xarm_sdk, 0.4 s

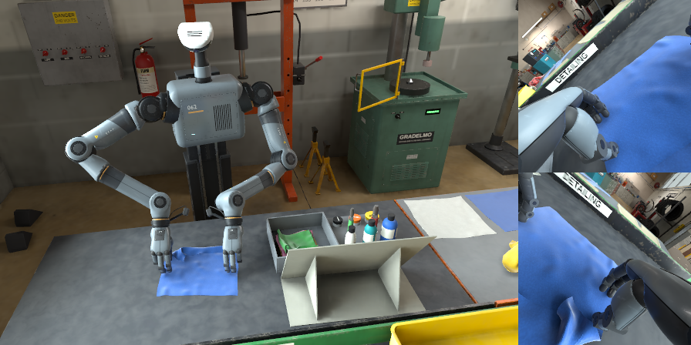R 453 -260 837, 1 -1 -100, 97 -26 1, 37, tips 16 19 124, 26 73 125, 6 73 124, -13 40 67. L 526 -46 836, 1 0 -100, -96 28 -1, 45, tips 17 -16 123, 26 -78 124, 6 -77 124, -13 -40 67. Base. Camera 1518 -222 1782, -83 25 -50, 30 95 -4
right.set_servo_cartesian([453.4, -260.0, 836.9, 179.4, 0.2, 75.0])
right.set_gripper_position(330)
right.move_thumb(16.5, 19.4, 123.6)
right.move_index(25.9, 73.2, 124.6)
right.move_middle(5.6, 73.1, 124.4)
right.move_ring(-13.1, 40.1, 66.5)
left.set_servo_cartesian([525.8, -46.3, 836.4, -179.4, 0.3, -106.1])
left.set_gripper_position(398)
left.move_thumb(16.8, -15.9, 123.2)
left.move_index(26.4, -77.7, 124.4)
left.move_middle(5.6, -77.0, 124.4)
left.move_ring(-13.1, -39.9, 66.7)
base.move(0.0, 0.0, 0.0)

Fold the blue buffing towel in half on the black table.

right.set_servo_cartesian([453.7, -260.2, 833.9, 179.3, 0.2, 74.9])
right.set_gripper_position(213)
right.move_thumb(16.4, 25.3, 123.6)
right.move_index(25.6, 65.0, 124.6)
right.move_middle(5.6, 67.1, 124.4)
right.move_ring(-13.1, 40.1, 66.6)
left.set_servo_cartesian([526.0, -46.1, 833.5, -179.6, 0.3, -106.1])
left.set_gripper_position(282)
left.move_thumb(16.6, -22.2, 123.2)
left.move_index(26.1, -71.0, 124.4)
left.move_middle(5.6, -68.9, 124.3)
left.move_ring(-13.3, -39.9, 66.8)
